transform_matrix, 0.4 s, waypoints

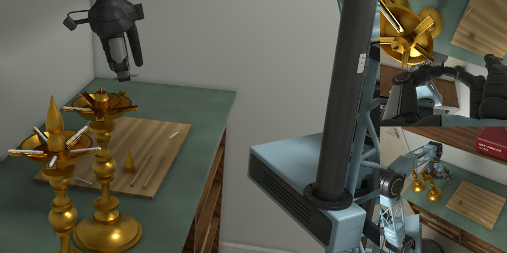R 355 453 360, -5 -16 -98, 94 -33 0, 0, tips 0 -14 158, 30 101 174, 0 8 160, -30 100 174. Base. Camera -689 796 756, 81 -39 -43, -42 -91 3
matrix: 0.324 0.944 -0.054 0.355 0.930 -0.329 -0.164 0.453 -0.173 0.003 -0.985 0.360; gripper: 0.000; thumb: 0.000 -0.014 0.158; index: 0.030 0.101 0.174; middle: 0.000 0.008 0.160; ring: -0.030 0.100 0.174
base: 0.000 0.000 0.000

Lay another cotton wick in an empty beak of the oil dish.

matrix: 0.524 0.843 -0.123 0.280 0.822 -0.539 -0.184 0.477 -0.221 -0.005 -0.975 0.360; thumb: 0.000 -0.012 0.157; middle: 0.000 0.003 0.157
base: 0.000 0.000 0.001
